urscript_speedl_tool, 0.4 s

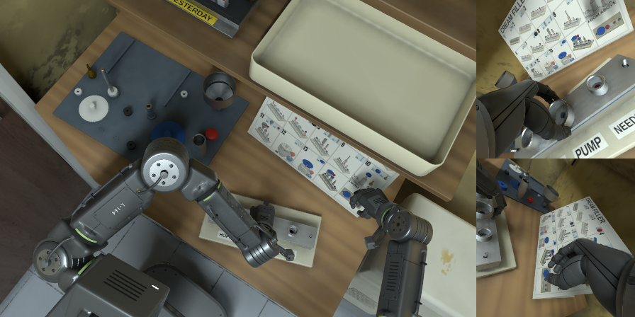R 362 1079 251, 0 100 0, -38 0 93, 8, tips 12 29 104, 20 50 105, 5 50 105, -8 34 56, -18 32 50. L 127 1167 230, -3 100 1, -22 0 -98, 48, tips 13 -9 105, 20 -69 105, 6 -70 106, -9 -35 47, -18 -35 43. Base. Camera 1251, 5 94 33, 100 -5 0

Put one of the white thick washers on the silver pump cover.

speedl(in_tool([0.000, 0.000, 0.000, 0.00, 0.00, 0.00]), a=5) # right
rq_move(230) # right
set_thumb([0.000, 0.000, 0.000]) # right
set_index([0.000, 0.000, 0.000]) # right
set_middle([0.000, 0.000, 0.000]) # right
set_ring([0.000, 0.000, 0.000]) # right
set_little([0.000, 0.000, 0.000]) # right
speedl(in_tool([-0.058, -0.035, -0.087, 0.00, 0.00, 0.00]), a=5) # left
rq_move(79) # left
set_thumb([0.000, 0.014, 0.000]) # left
set_index([0.000, -0.007, 0.000]) # left
set_middle([0.000, -0.008, 0.000]) # left
set_ring([0.001, 0.004, 0.014]) # left
set_little([0.002, 0.006, 0.008]) # left
set_base([0.000, 0.000, 0.000])
